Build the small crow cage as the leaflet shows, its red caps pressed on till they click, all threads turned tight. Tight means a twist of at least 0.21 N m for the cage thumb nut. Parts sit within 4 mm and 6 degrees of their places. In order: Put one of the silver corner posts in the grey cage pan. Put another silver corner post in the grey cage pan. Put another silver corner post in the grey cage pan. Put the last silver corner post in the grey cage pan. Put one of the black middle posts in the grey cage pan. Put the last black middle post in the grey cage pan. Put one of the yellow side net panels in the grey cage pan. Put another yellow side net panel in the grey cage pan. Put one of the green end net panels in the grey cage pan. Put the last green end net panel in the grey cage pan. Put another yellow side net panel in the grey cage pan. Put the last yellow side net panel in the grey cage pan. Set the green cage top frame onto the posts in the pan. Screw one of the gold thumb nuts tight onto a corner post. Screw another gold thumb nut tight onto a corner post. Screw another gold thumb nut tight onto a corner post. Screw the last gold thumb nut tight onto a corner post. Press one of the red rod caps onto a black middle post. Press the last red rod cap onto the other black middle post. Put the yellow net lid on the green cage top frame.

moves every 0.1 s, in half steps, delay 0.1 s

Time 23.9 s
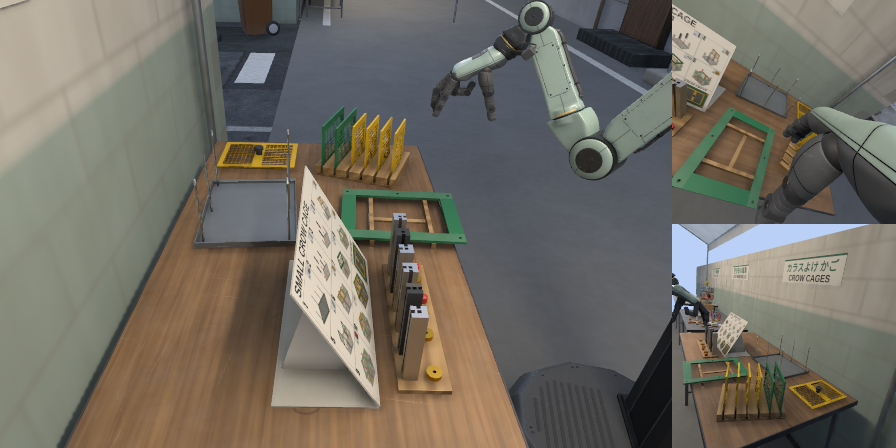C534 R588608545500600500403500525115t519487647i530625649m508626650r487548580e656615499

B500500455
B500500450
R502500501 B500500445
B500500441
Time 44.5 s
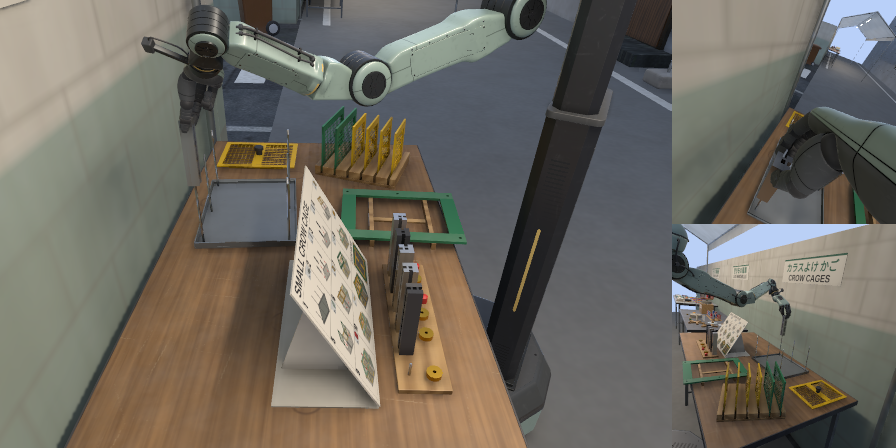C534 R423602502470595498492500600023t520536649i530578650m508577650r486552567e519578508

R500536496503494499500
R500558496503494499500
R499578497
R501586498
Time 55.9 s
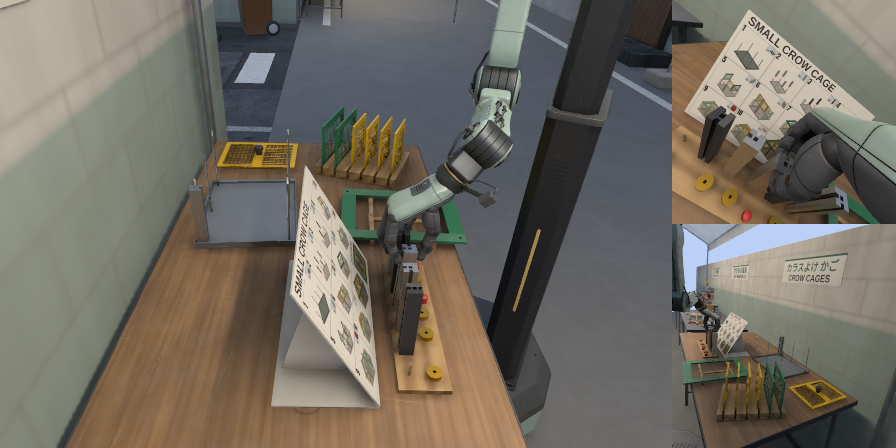C534 R542646443500600500400500501026t520529649i531573650m508575650r487549580e600588529

R500450500t501520495i498491497m499492497
R499432502r500500496
R489418504i498490497r500500497
R477410507t502518496i499490497r500500497
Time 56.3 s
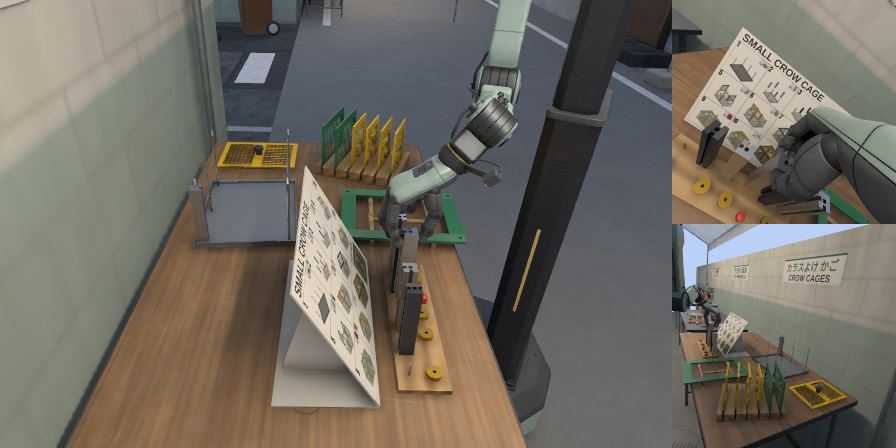C534 R542634443500600499400500501023t519532648i530574650m508575649r487549575e600588528

R458406513502500501500r500501497
R440406518502498501500
R429404523r500501497
R424404528
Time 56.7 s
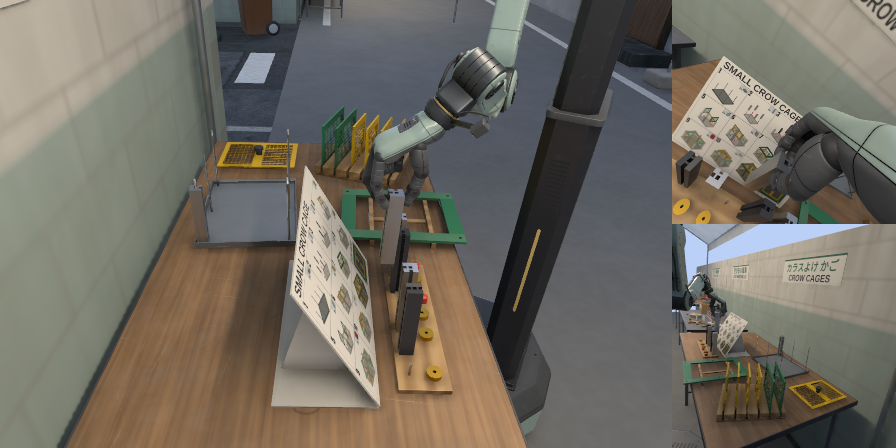C534 R531613446500600500400500500023t519532648i531574650m508575650r487550571e596586525

R422404533502498501500r500501497
R423406536
R425404539
R427406545r500501499
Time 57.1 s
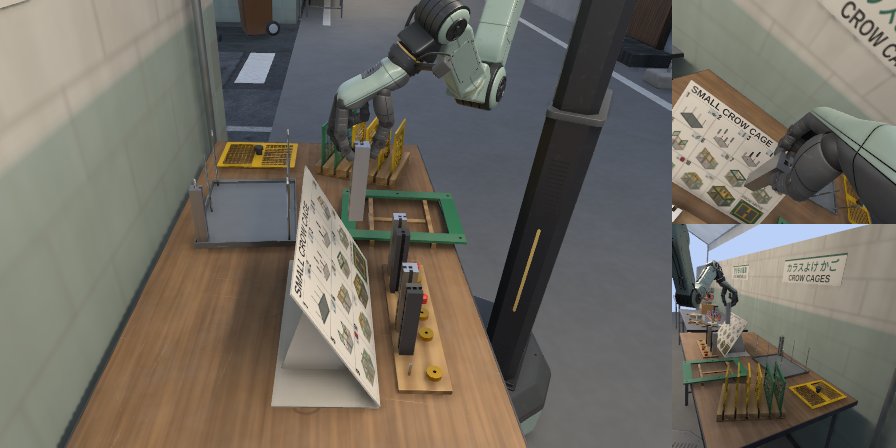C534 R514592454500600500400500498023t519532648i531574650m508575650r487551568e586583518

R430408548500498500500
R432412554500496500500
R435432560
R440462569
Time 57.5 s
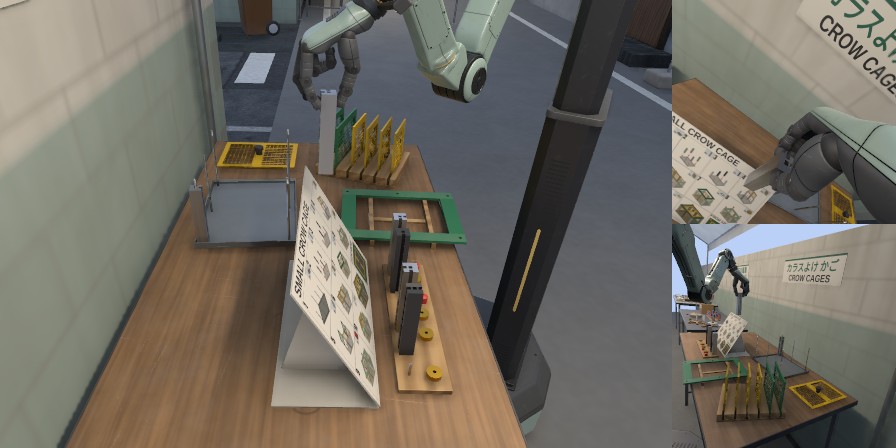C534 R499572465500600500400500496023t519532648i531574650m508575650r487551567e572577514

R442502579501498503500
R445534587501496503500
R451556592
R456566594500498500500
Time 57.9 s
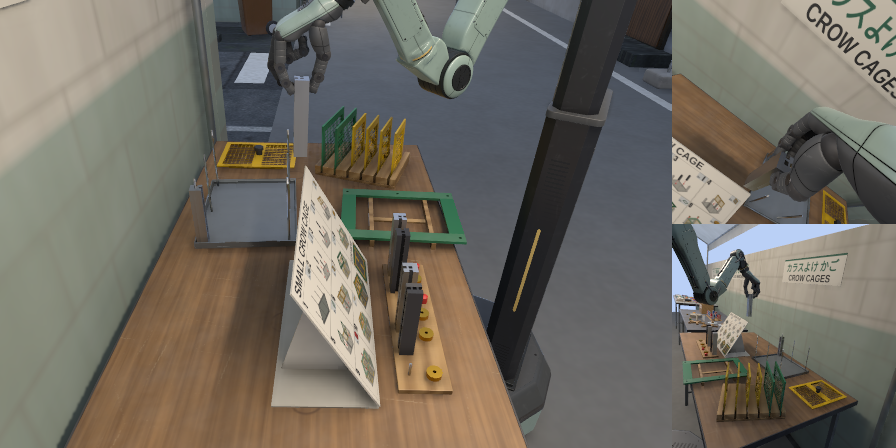C534 R486575482500600500400500494023t519532648i531574650m508575650r487551567e566577521

R464570592500496500500
R472568584
R480558564
R488544543
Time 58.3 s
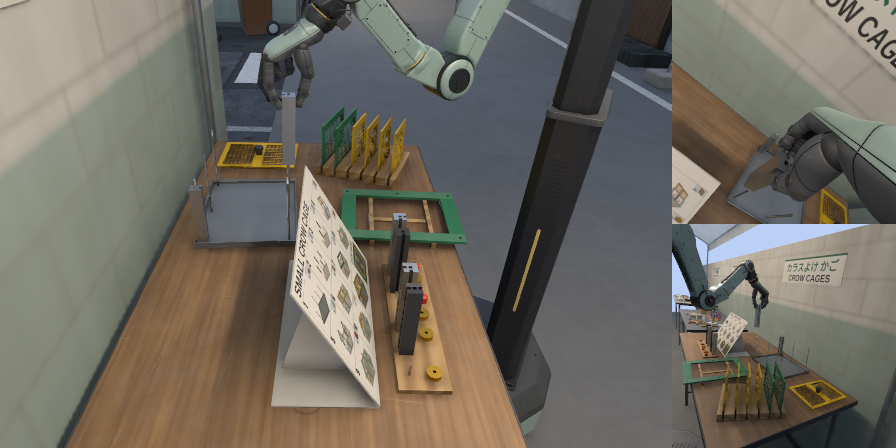C534 R478590502500600500400500492023t519532648i531574650m508575650r487551567e571582535

R495528520
R499516506
hold
hold
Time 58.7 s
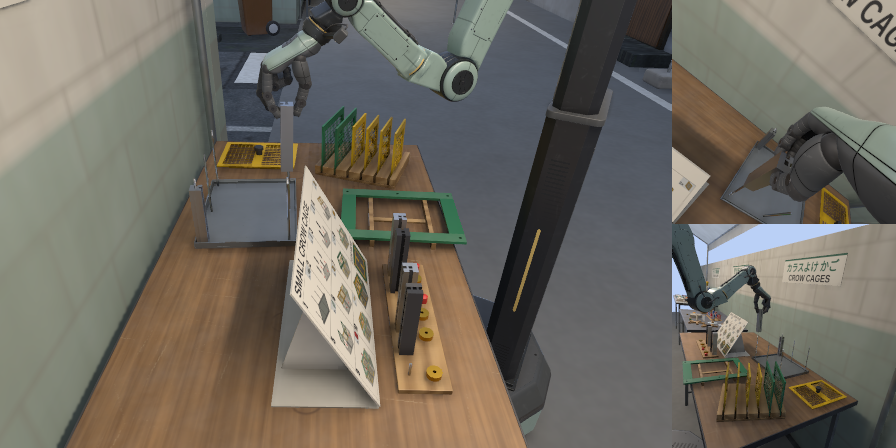C534 R477595506500600500400500492023t520532648i531574650m508575650r487551567e574584538

hold
R500500500
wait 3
R503502499
R504506497
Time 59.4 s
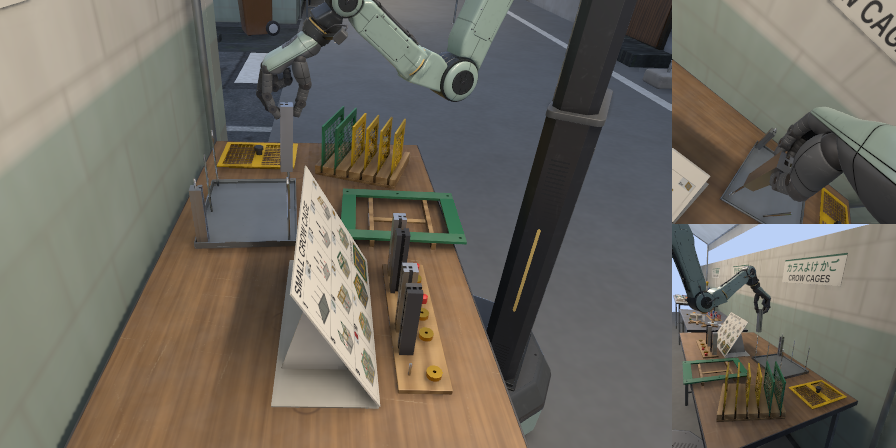C534 R477595506500600500400500493023t520532648i531574650m508575650r487551567e575584538

R502512496
R501516498
R500516500
R500514500
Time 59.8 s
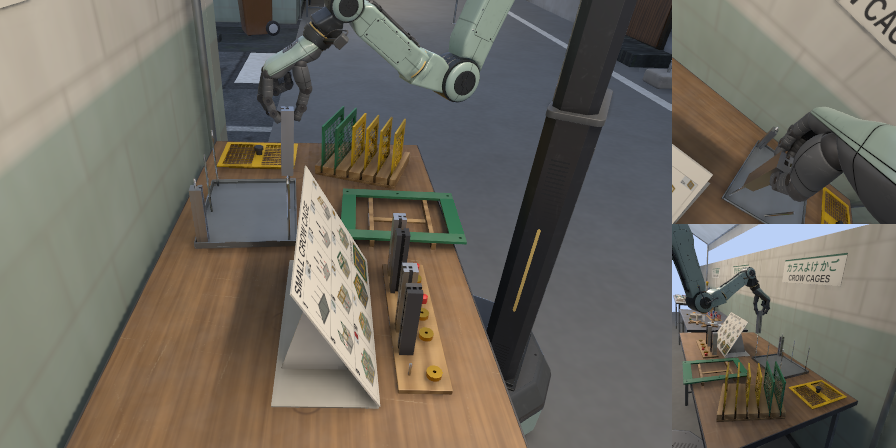C534 R477598505500600500400500493023t520532648i531574650m508575650r487551567e576585539

R500514500
R500514500
R502514501
R502514501
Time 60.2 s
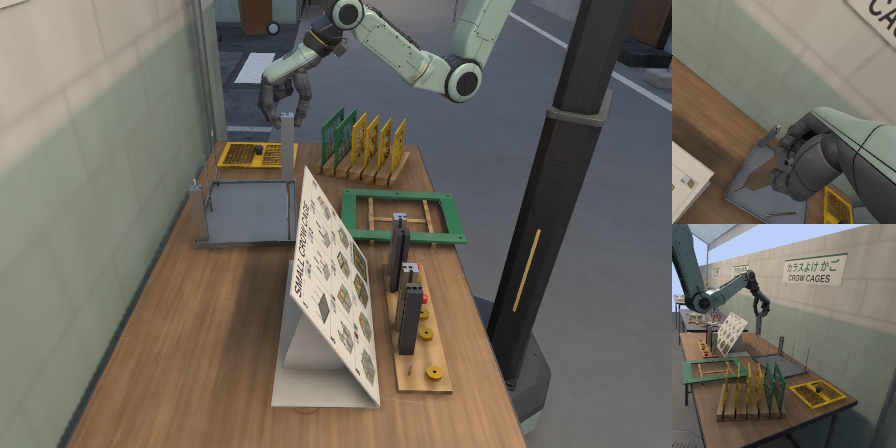C534 R477602505500600500400500493023t520532648i531574650m508575650r487551567e577585539

hold
hold
hold
R500500500
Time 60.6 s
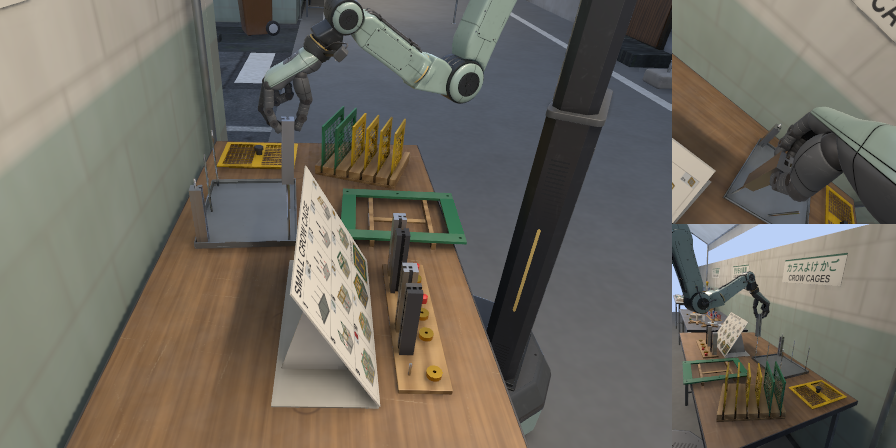C534 R478603505500600500400500493023t520532648i531574650m508575650r487551567e578586540

hold
R497504501498502499500
R497514501499504497500
R495534502500504496500
R495556502500506496500
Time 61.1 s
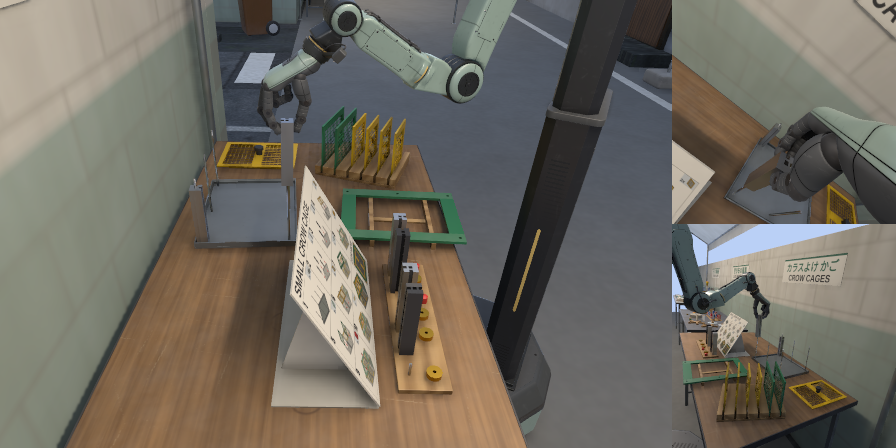C534 R477605505501600500400501494023t520532648i531574650m508575650r487551567e578586540

R496574500
R498588499
R500594500
R502594501
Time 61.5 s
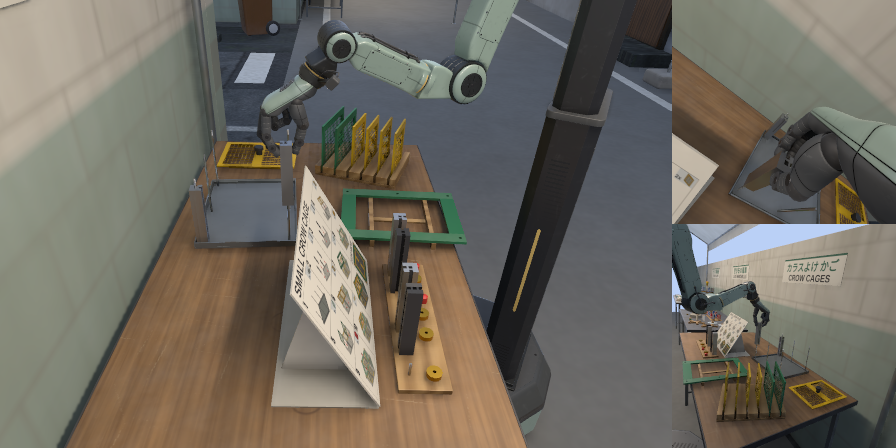C534 R476621505503600500400503497023t520532648i531574650m508575650r487551567e581587541

R502586501
R502578501
R500560500499500502500
R500540500
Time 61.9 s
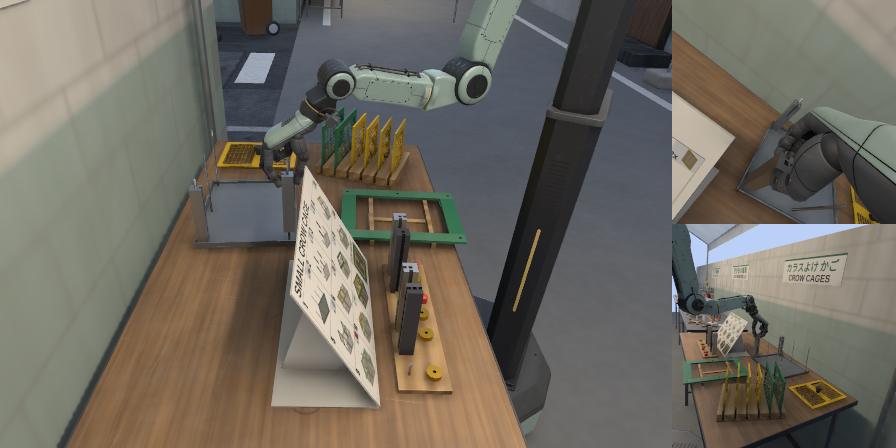C534 R476640505503600500400503497023t520532648i531574650m508575650r487551567e584588542

R500522500
R502512501
hold
hold
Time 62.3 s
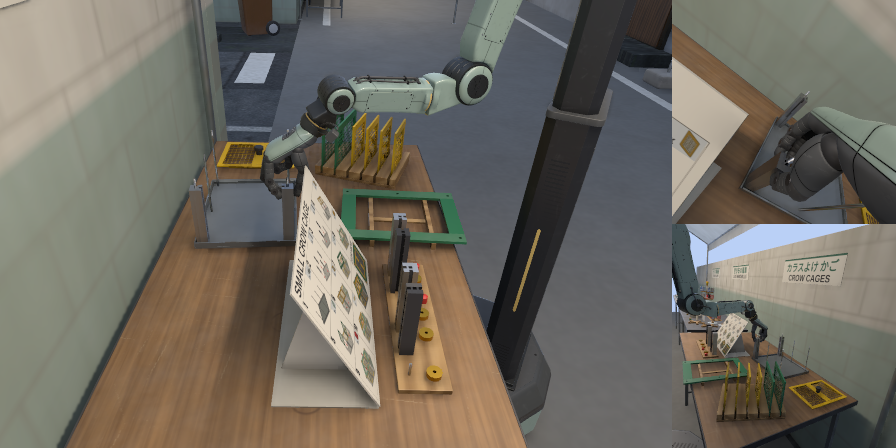C534 R476647505503600499400503497023t520532648i531574650m508575650r487551567e585588542

R500498500t501513497i499492498m500494498
Rt500505499i500497499m500498499
Rt500499500i500501500m500501500
hold
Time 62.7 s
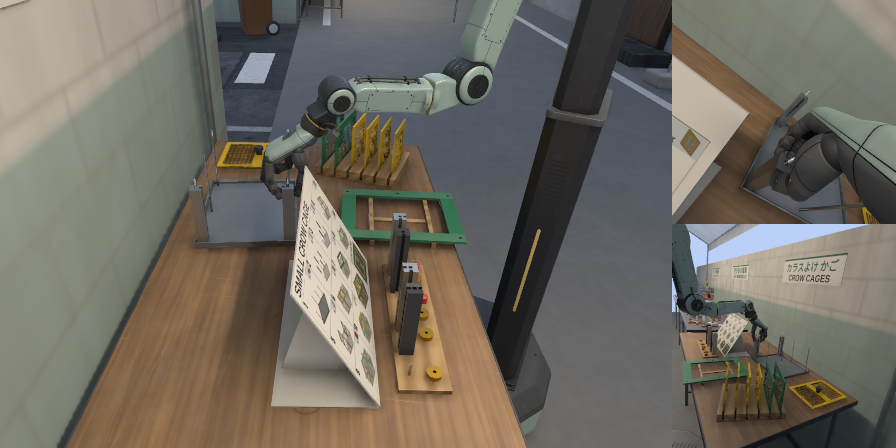C534 R476647505503600499400503497024t519531649i531574650m508576650r487551567e585588542

R500498500i500501500m500501500
R500496500t500499500i500501500
R500488500t500497500i500503500m500503500
R502478501t500493500i500509500m500508500r500499503
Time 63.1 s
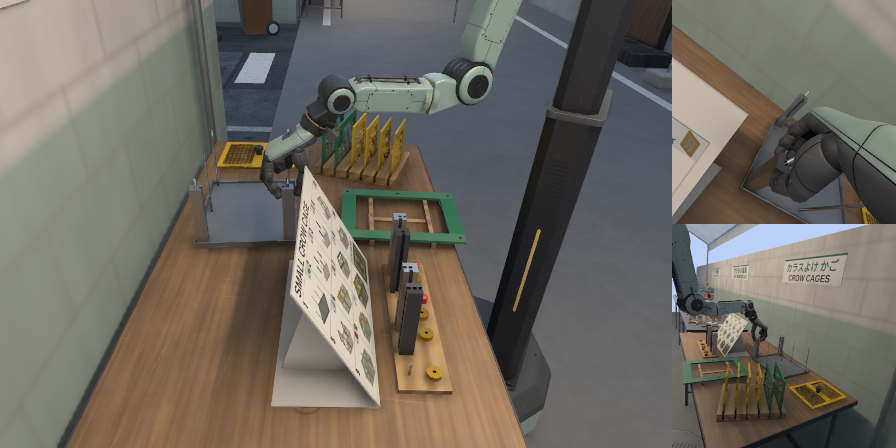C534 R476646505503600499400503497028t519530649i531576650m508577650r487551567e585588542

R503458499t500491500i500512500m500511500r500499506
R505440498t500490500i500513500m500512500r500499506
R521438494t500492500i500510500m500510500r500499507
R544448488t500496500m500506500r500499506
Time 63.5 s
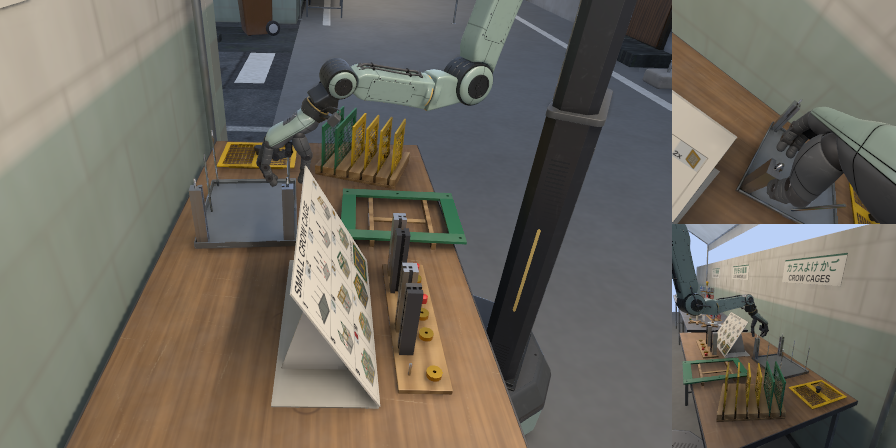C534 R477636505502600499400502497051t519520649i531590650m508590650r487550573e585588542

R574468480t501500500r500498505
R599486475t500501500r500499503
R614498471t500501500
R619502466
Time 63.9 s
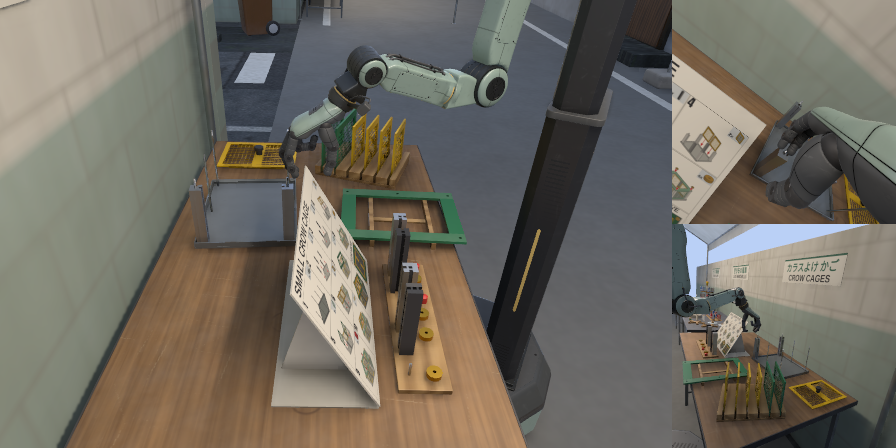C534 R495629500502600499400502497056t519518649i531593650m508594650r487548579e596590545

R620506463
R617506457500502500500
R608506448
R595506437
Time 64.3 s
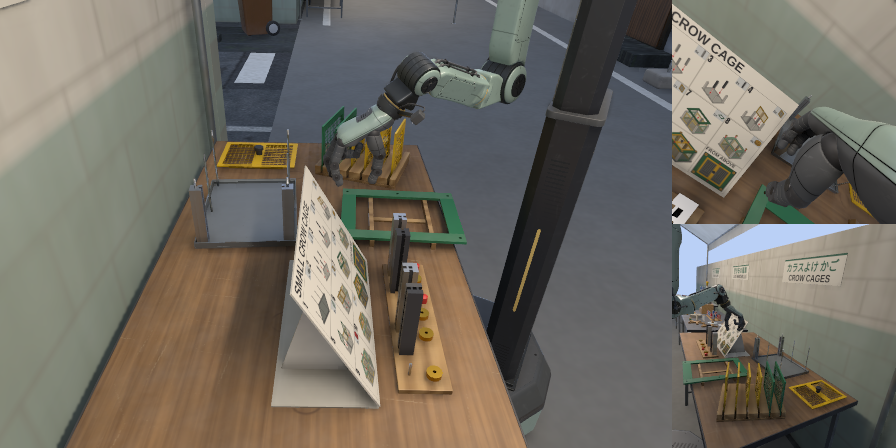C534 R520630491500600500400500498056t519518649i531593650m508594650r487548580e610590554

R578506418
R560506400501502498500
R542506387
R528504378500502500500
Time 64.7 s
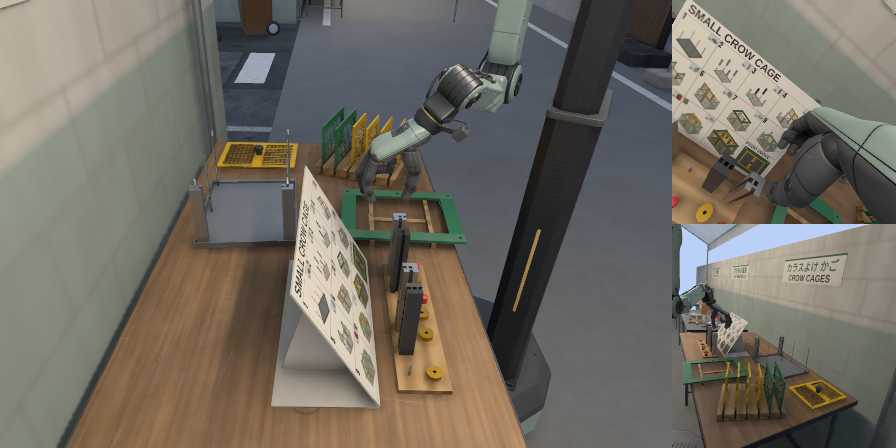C534 R536631473500600500400500499056t519518649i531593650m508594650r487548580e608591553

R521502375
R517502377
R515504383
R511506390
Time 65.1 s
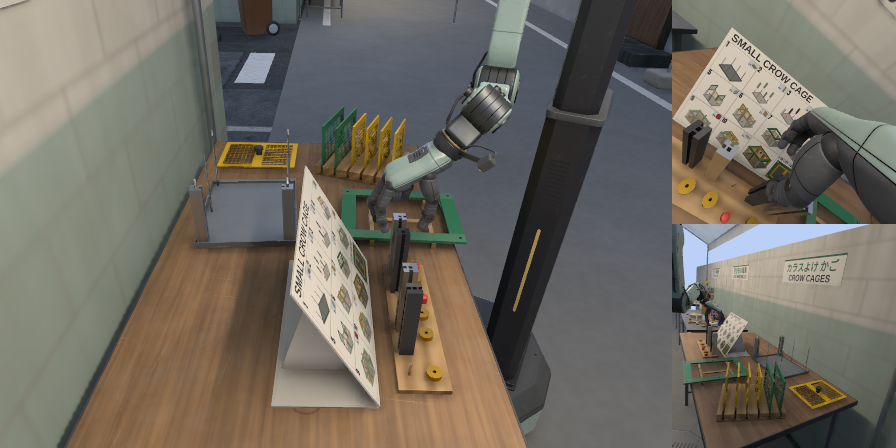C534 R540631445500600501400500500056t519518649i531593650m508594650r487548580e600589532

R509510413
R506514441
R504514469
R501510489
